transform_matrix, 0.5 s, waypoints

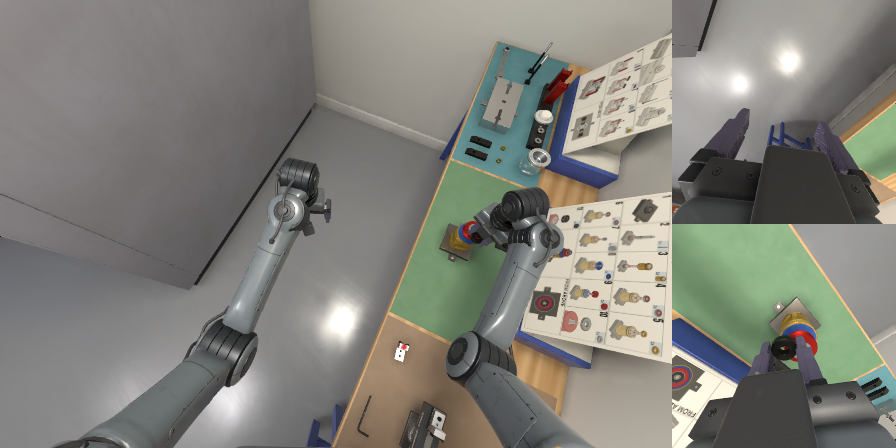R 480 -400 171, -1 0 -100, 85 53 -1, 34. L 513 83 217, 0 0 -100, 0 -100 0, 94. Base. Camera 216 1 928, 36 1 -93, 2 -100 0
right matrix: -0.532 0.847 -0.007 0.480 0.847 0.532 -0.004 -0.400 0.001 -0.008 -1.000 0.171; gripper: 0.034
left matrix: 1.000 0.000 0.001 0.513 0.000 -1.000 0.001 0.083 0.001 -0.001 -1.000 0.217; gripper: 0.094
base: 0.000 0.000 0.000

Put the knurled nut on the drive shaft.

right matrix: -0.826 0.564 -0.001 0.516 0.564 0.826 0.001 -0.411 0.002 0.000 -1.000 0.168; gripper: 0.000
